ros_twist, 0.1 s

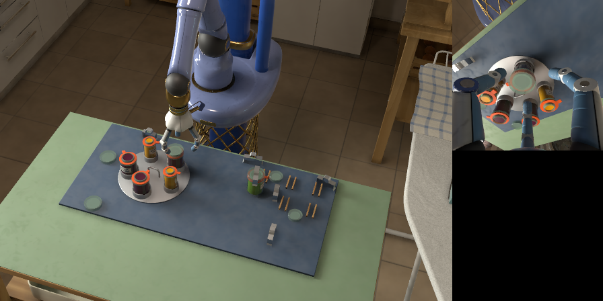R 416 5 127, 0 0 -100, 88 48 0, 80, tips 0 -48 146, 42 24 147, -41 24 147. Base. Camera 1719 542 1537, -67 -20 -72, -31 95 3

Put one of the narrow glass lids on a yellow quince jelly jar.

twist: {linear: {x: -0.055, y: 0.223, z: 0.039}, angular: {x: 0.04, y: 0.03, z: 0.34}}
gripper: {position: 0.082}
thumb: {thumb_x: 0.000, thumb_y: 0.000, thumb_z: 0.000}
index: {index_x: 0.000, index_y: 0.000, index_z: 0.000}
middle: {middle_x: 0.000, middle_y: 0.000, middle_z: 0.000}
cmd_vel: {linear: {x: 0.000, y: 0.000}, angular: {z: 0.00}}
